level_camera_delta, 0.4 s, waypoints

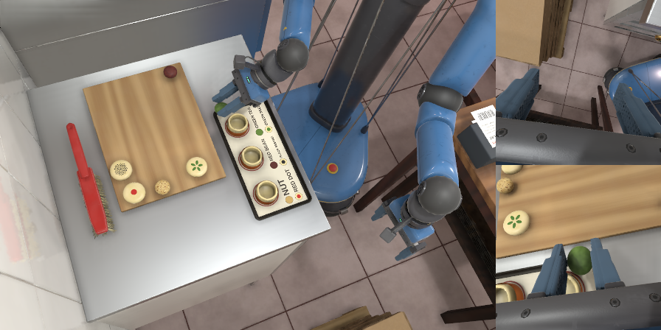R 37 1011 568, -70 67 -26, -34 0 94, 32. L 436 1004 243, -5 99 -12, -41 9 91, 94. Base. Camera 1986, 9 92 37, 99 -10 0

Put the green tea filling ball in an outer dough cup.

R543508478500500499499 L500500500
